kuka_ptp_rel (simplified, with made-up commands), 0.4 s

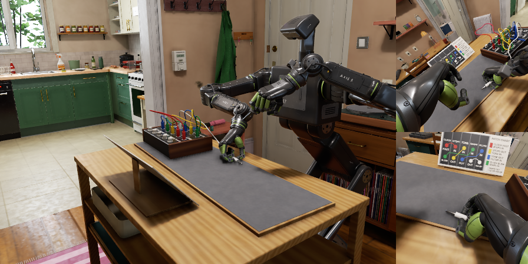R joints 81 16 -96 104 34 -65 116, 488 108 8, 5 50 -87, 100 -8 2, 2, tips 18 34 105, 19 58 107, 6 44 72, -10 40 63, -21 39 57. L joints 82 70 -57 123 85 -67 38, 448 209 202, 10 -26 -96, -93 33 -19, 12, tips 17 -27 107, 17 -66 108, 6 -43 74, -10 -40 66, -22 -39 59. Torso joints 337. Base. Camera 1173 1028 450, -48 -84 -27, -86 50 -3

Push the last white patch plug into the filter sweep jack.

R: PTP_REL {A1 1.30, A2 0.15, A3 0.71, A4 0.83, A5 1.23, A6 -1.08, A7 -0.86}
R: GRIP(0.0)
R: SET_thumb({thumb_x 0.0, thumb_y 0.1, thumb_z 1.1})
R: SET_middle({middle_x 0.1, middle_y 0.1, middle_z -3.9})
R: SET_ring({ring_x 0.1, ring_y -0.1, ring_z -4.3})
R: SET_little({little_x 0.5, little_y 1.1, little_z -2.3})
L: GRIP(12.7)
